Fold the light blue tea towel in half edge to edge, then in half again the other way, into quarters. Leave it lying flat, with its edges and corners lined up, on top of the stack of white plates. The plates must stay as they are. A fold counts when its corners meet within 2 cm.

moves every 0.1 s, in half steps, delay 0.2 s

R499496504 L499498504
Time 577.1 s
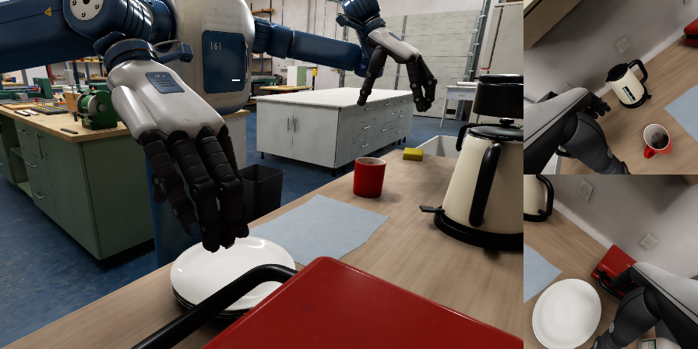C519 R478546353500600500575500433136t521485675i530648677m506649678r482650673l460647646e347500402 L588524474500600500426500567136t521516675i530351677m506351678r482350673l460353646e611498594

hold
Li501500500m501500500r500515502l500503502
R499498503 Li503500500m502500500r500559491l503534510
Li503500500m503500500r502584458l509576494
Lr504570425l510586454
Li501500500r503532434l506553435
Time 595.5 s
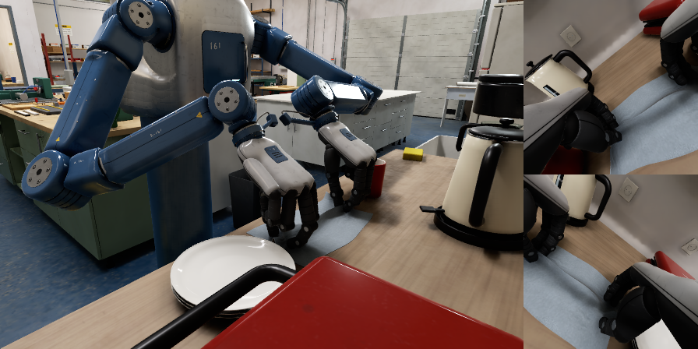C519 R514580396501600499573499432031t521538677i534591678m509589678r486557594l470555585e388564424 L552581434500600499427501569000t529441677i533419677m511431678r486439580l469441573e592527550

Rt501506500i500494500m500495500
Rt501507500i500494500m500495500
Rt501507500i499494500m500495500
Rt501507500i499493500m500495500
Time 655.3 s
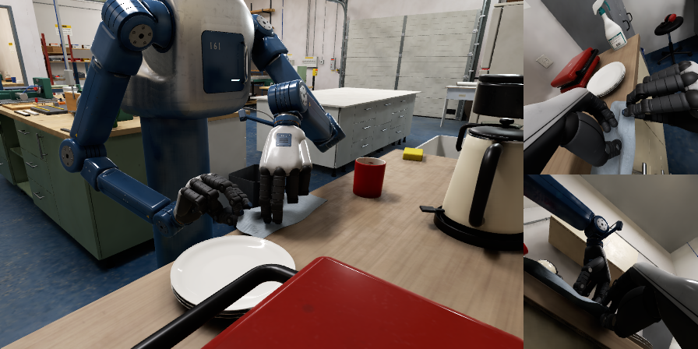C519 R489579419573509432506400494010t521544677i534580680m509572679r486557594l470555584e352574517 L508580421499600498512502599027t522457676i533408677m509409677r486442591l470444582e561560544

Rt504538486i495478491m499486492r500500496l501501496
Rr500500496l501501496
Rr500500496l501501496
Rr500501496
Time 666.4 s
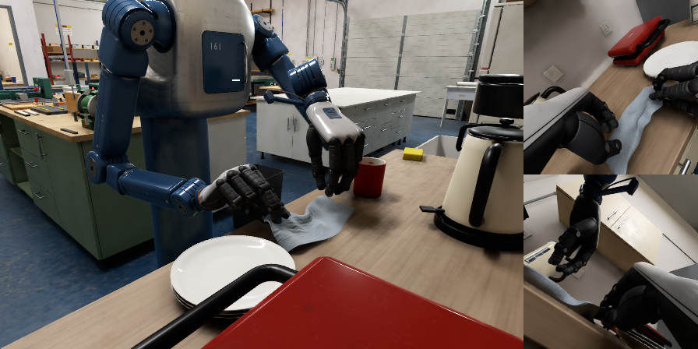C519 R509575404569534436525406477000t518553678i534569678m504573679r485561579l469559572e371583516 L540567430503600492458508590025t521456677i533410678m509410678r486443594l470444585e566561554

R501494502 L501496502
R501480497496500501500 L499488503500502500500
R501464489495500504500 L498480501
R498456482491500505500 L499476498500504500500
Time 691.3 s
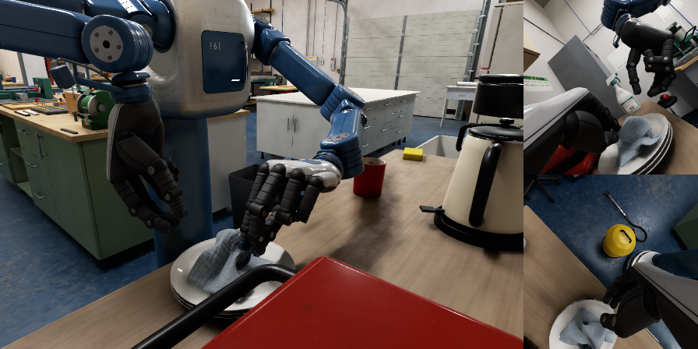C519 R462560375563572470440569540020t521546677i533587679m509587678r486557594l469556584e338477405 L499567366458572445544569557000t521439676i536427679m509429677r485439579l469441572e569533521

L501498508500500500500
hold
L499498503500500500500
hold
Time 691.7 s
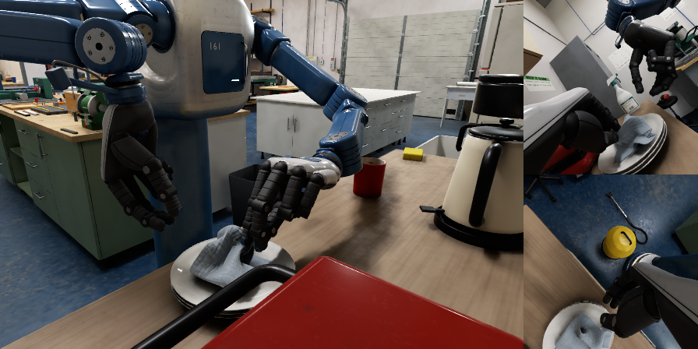C519 R460560377563572471439569539020t521546677i533587679m509587678r486557594l469556584e336482406 L499567368458572445544570557000t521439676i536427679m509429677r485439579l469441572e570533522

R499496504 L498494505
L496486512501498497500
L493478522503498497500
L491476529505496496500
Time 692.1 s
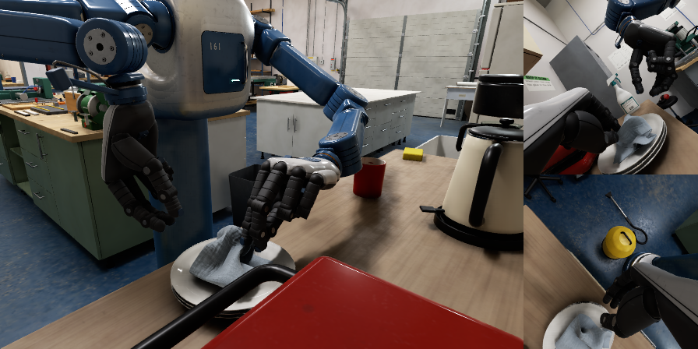C519 R460560377563572471439569539020t521546677i533587679m509587678r486557594l469556584e337482406 L499567369458572445544569558000t521439676i536427679m509429677r485439579l469441572e572532522

L491482530505496496500
L488486527505498496500
L486492528507498496500
L484494527507496496500
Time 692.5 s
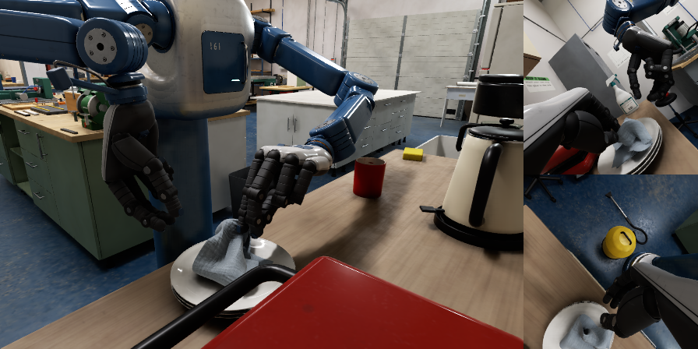C519 R460560377563572471439569539020t521546677i533587679m509587678r486557594l469556584e337482406 L496564375462576447544566562000t521439676i536427679m509429677r485439579l469441572e580520523

L486500528506496494500
L486508528506498494500
L488510525507498496500
L491508516505498496500
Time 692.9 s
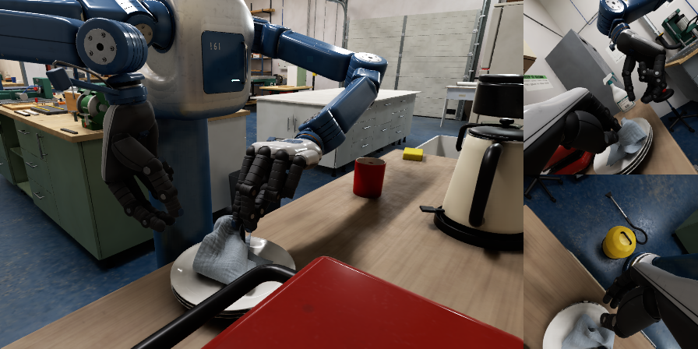C519 R460560377563572471439569539020t521546677i533587679m509587678r486557594l469556584e337482406 L494565380466579449544561566000t521439676i536427679m509429677r485439579l469441572e584505520

L496500508
L499498504502500499500
hold
hold
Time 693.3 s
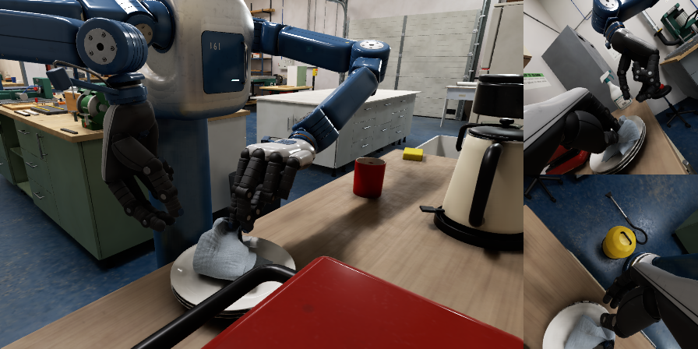C519 R460560377563572471439569539020t521546677i533587679m509587678r486557594l469556584e337481406 L493566382468581450544559567000t521439676i536427679m509429677r485439579l469441572e585498518

hold
L502482487498504501500
L504466473496506501500
L505460466497506503500
L503460465497506503500
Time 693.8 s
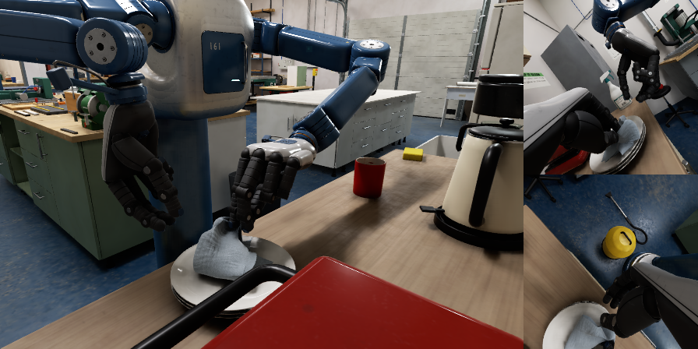C519 R460560377563572471439569539020t521546677i533587679m509587678r486557594l469556584e337482406 L493563379466580451546560566000t521439676i536427679m509429677r485439579l469441572e584501518

L498464465
L496466463498504501500e470514474
L496470463498504501500e467514471
L495474461498504501500e464516470
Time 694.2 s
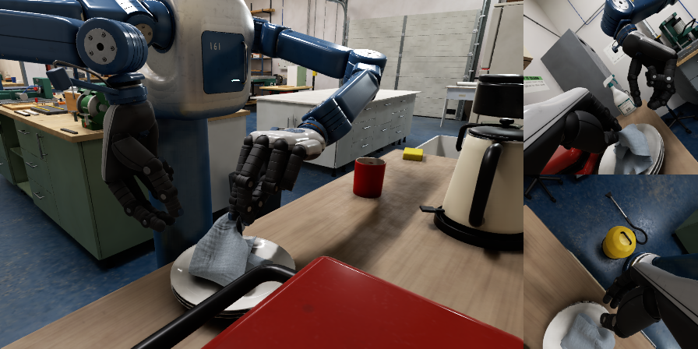C519 R460560377563572471439569539020t521546677i533587679m509587678r486557594l469556584e337481406 L493556370463579451547561563000t521439676i536427679m509429677r485439579l469441572e579505515

L495476460
L492478458498502501500
L491480456
L489482455
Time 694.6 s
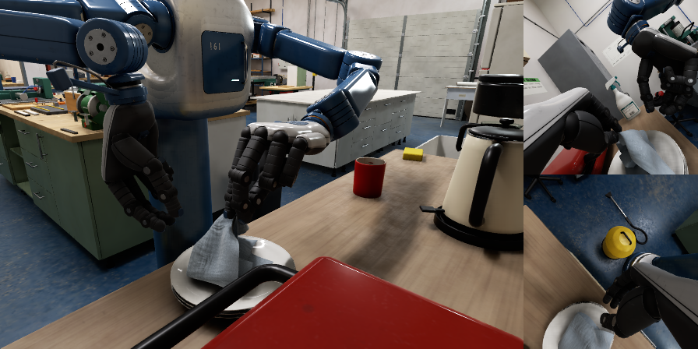C519 R460560377563572471439569539020t521546677i533587679m509587678r486557594l469556584e337482406 L492552361461579452549562562000t521439676i536427679m509429677r485439579l469441572e573507509

L487482456499500498500
L488486458
L491490474498500501500
L497494492498500501500
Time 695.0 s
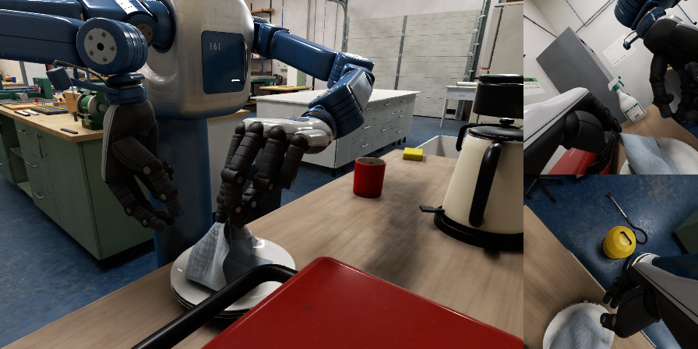C519 R460560377563572471439569539020t521546677i533587679m509587678r486557594l469556584e337481406 L490549352461579453550561561000t521439676i536427679m509429677r485439579l469441572e563507501

hold
hold
hold
hold
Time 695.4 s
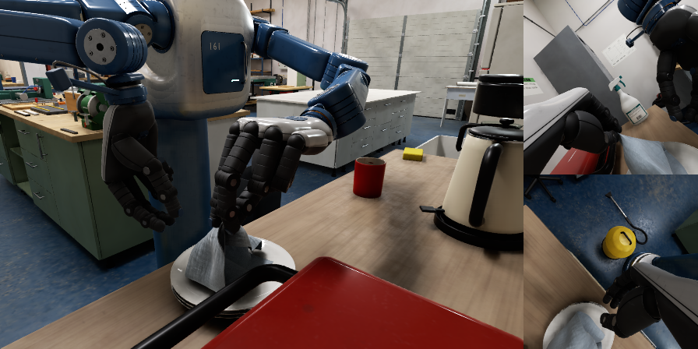C519 R460560377563572471439569539020t521546677i533587679m509587678r486557594l469556584e337481406 L490548350461579452550562561000t521439676i536427679m509429677r485439579l469441572e562508500

hold
hold
Le484518497
L499496504e478534499
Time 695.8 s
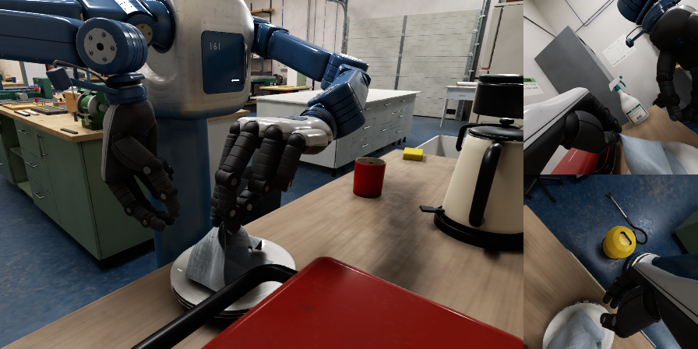C519 R460560377563572471439569539020t521546677i533587679m509587678r486557594l469556584e337482406 L489548349461579452550562561000t521439676i536427679m509429677r485439579l469441572e562508500

Le475544500
Le473544501
Le470544500
Le466546499
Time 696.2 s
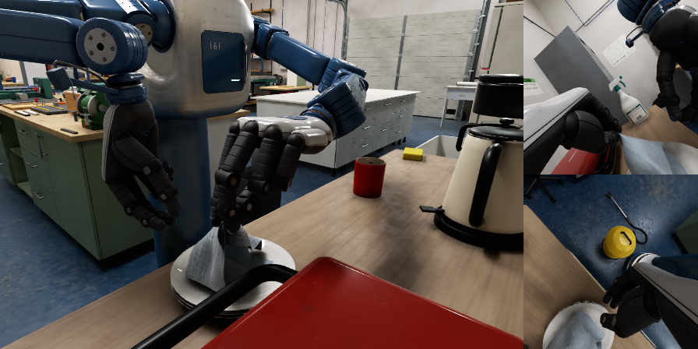C519 R460560377563572471439569539020t521546677i533587679m509587678r486557594l469556584e337481406 L489548350461579452550562561000t521439676i536427679m509429677r485439579l469441572e559515501

L499498504e464546500
Le461544498
Le457542498
Le454542497
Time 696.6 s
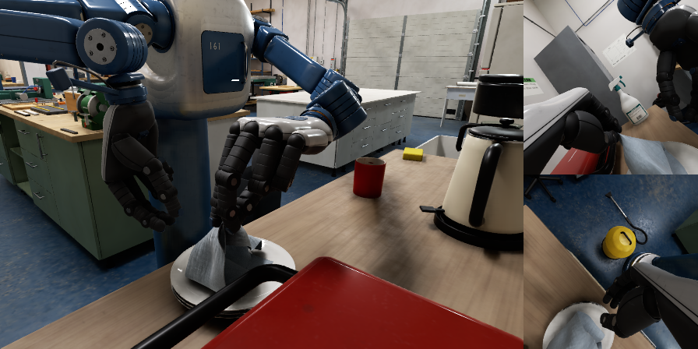C519 R460560377563572471439569539020t521546677i533587679m509587678r486557594l469556584e337481406 L489548350461579452550562561000t521439676i536427679m509429677r485439579l469441572e554524502

Le452540495
Le456532494
L499498503
hold
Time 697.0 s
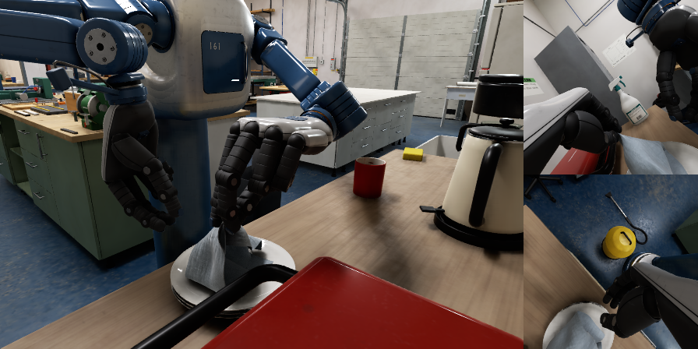C519 R460560377563572471439569539020t521546677i533587679m509587678r486557594l469556584e337481406 L489548350460578452550562561000t521439676i536427679m509429677r485439579l469441572e546533503

L499496504
hold
hold
hold
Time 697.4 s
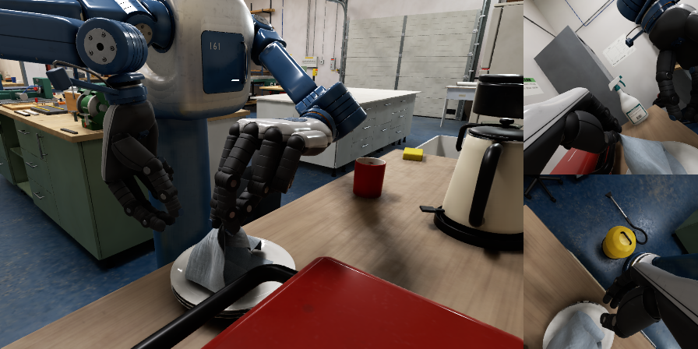C519 R460560377563572471439569539020t521546677i533587679m509587678r486557594l469556584e337481406 L489548350461578452550562561000t521439676i536427679m509429677r485439579l469441572e546534503

R499496503t500501500m500499500 L499494504
R494492494505510490500t500498500i500503500m500503500 L499482509503496497500e517476494
R487488487510520480500t500494500i500507500m500506500 L499468515506492494500e545452495
R484486484514524474500t500490500i500510500m500510500 L500460519508490493500e560434496
R485486482514526474500t500490500i501510500m500510500 L501460521508490493500e557426493
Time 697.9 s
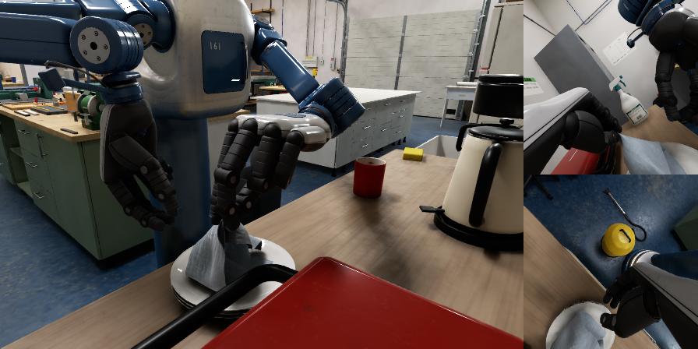C519 R459559374567568469449572548028t521542677i533591679m509591678r486557594l469556584e333491411 L489545351465581453549559564000t521439676i536427679m509429677r485439579l469441572e551529503

R489488481514524474500 L505462520508490493500e551420493
R490488482514524474500 L505460520509488495500e546414493
R489488481516524473500 L503460522509488495500e542410494
R489490481516522473500 L504460524509488495500e536408494
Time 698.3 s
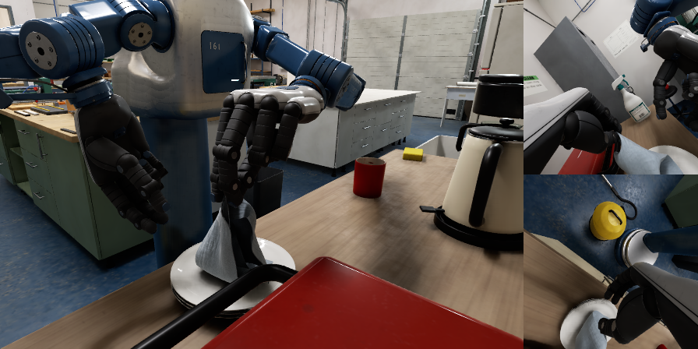C519 R457556370572559464473573563044t521534677i534599679m509599678r486557594l469556584e327509422 L490538355472585456546552572000t521439676i536427679m509429677r485439579l469441572e564512504

R489490481516522473500 L504458524509486495500e528408495
R489490481516520473500 L505458526509484495500e523416499
R488490479518520473500 L505458528509484497500e514436497
R488494479517520471500 L507460527509482497500
